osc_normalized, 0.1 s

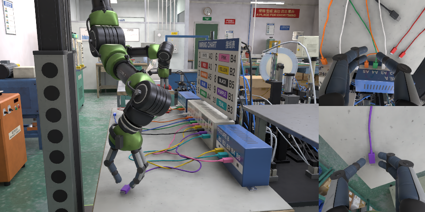R 177 -581 34, 0 0 -100, 91 -41 0, 28, tips 0 -23 145, 12 22 147, -12 22 147. L 377 157 133, 0 0 -100, -1 100 0, 19, tips 0 19 145, 12 -18 147, -12 -18 147. Base. Camera 183 -1253 383, 12 97 -22, 99 -12 0

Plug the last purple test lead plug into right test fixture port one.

[0.001, 0.001, -0.023, 0.000, 0.000, 0.000, 0.56, 0.000, 0.000, 0.000, 0.000, 0.000, 0.000, 0.000, 0.000, 0.000, 0.000, 0.000, 0.000, 0.000, 0.000, 0.000, 0.69, 0.000, 0.000, 0.000, 0.000, 0.000, 0.000, 0.000, 0.000, 0.000, 0.000, 0.000, 0.000]
